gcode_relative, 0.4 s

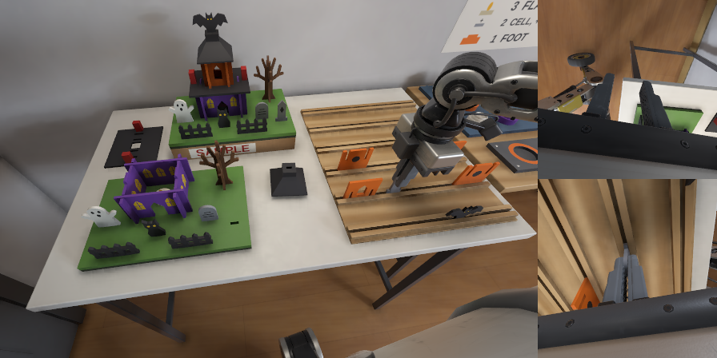R 341 -371 57, 1 0 -100, -99 15 -1, 4. L 331 401 167, 0 0 -100, 97 -26 0, 34. Base. Head -17 50. Camera 113 -22 438, 61 -19 -77, -29 -96 0

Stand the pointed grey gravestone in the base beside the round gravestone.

T1 G91 G1 X0.4 Y0.9 Z10.2 A0.1 B0.1 C0.0 S0.0
